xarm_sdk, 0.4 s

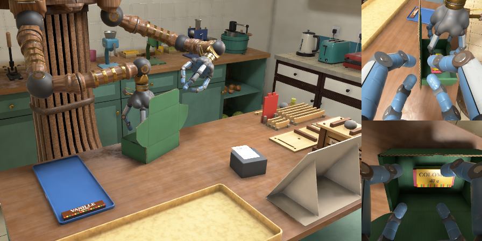R 635 -36 128, 1 1 -100, 65 76 1, 96, tips 0 -58 179, 58 0 178, 0 58 178, -58 0 179. L 713 185 298, 7 -86 -50, -68 -41 61, 37, tips 0 28 179, 28 0 179, 0 -28 179, -27 0 179. Base. Camera 1764 -1062 807, -61 69 -39, 75 67 2
right.set_servo_cartesian([635.4, -35.7, 128.1, 179.5, 0.1, 139.6])
right.set_gripper_position(418)
right.move_thumb(0.0, -58.1, 178.6)
right.move_index(57.8, -0.4, 178.4)
right.move_middle(-0.5, 57.6, 178.4)
right.move_ring(-57.8, 0.3, 178.7)
left.set_servo_cartesian([713.4, 185.5, 297.7, 129.3, -38.1, -22.2])
left.set_gripper_position(159)
left.move_thumb(0.0, 28.1, 179.0)
left.move_index(27.7, -0.1, 178.5)
left.move_middle(-0.3, -28.1, 178.9)
left.move_ring(-27.4, 0.4, 179.0)
base.move(0.0, 0.0, 0.0)

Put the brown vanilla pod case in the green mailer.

right.set_servo_cartesian([624.7, -129.4, 147.0, 180.4, 0.0, 137.8])
right.move_thumb(0.0, -58.5, 178.6)
right.move_index(58.2, 0.2, 178.4)
right.move_middle(-0.9, 57.4, 178.3)
right.move_ring(-58.2, 0.4, 178.6)
left.set_servo_cartesian([713.5, 184.7, 297.7, 129.5, -38.0, -22.3])
left.set_gripper_position(161)
left.move_index(27.8, -0.2, 178.5)
left.move_middle(-0.1, -28.1, 178.9)
left.move_ring(-27.3, 0.4, 179.0)
